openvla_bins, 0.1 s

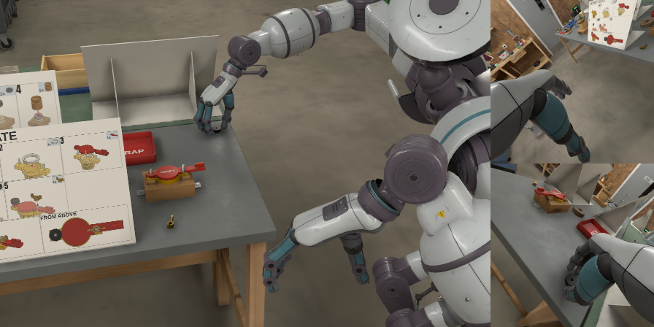R -91 -117 1818, -4 85 53, -80 29 -52, 37, tips 22 29 153, 33 86 154, 9 87 155. L 117 180 927, 0 83 55, 100 0 1, 119, tips 21 14 152, 30 -130 154, 6 -130 154. Base. Camera 925, 0 -83 -55

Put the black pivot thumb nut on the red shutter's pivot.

128 128 128 128 128 128 67 128 130 128 128 126 128 128 126 128 128 128 128 128 128 128 255 128 128 128 128 128 128 128 128 128 128 128 128
